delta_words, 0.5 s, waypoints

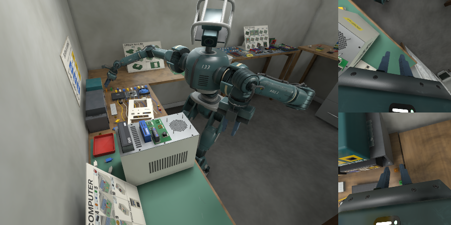R -533 689 1289, -55 80 -23, -38 1 92, 28. L 237 433 464, 0 100 0, 78 0 -62, 27. Base. Camera 759, 1 60 80, 100 -2 0

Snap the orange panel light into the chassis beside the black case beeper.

R right 1 down 46 near 2 ccw 2 L away 1 B500500500
